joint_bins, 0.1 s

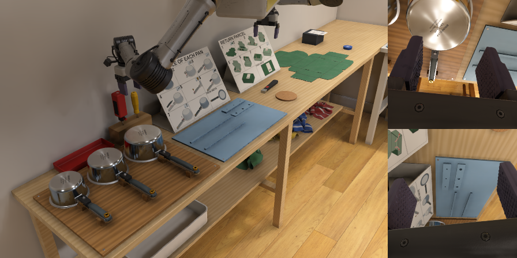R joints -67 18 46 133 57 -84 -105, 29 -464 287, 1 14 -99, -100 6 0, 94. L joints 25 46 -49 112 49 -92 30, 408 256 258, 0 0 -100, -33 -95 0, 62. Torso joints 696. Base. Camera -350 1415 865, 34 -79 -51, -93 -37 -4

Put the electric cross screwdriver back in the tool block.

done
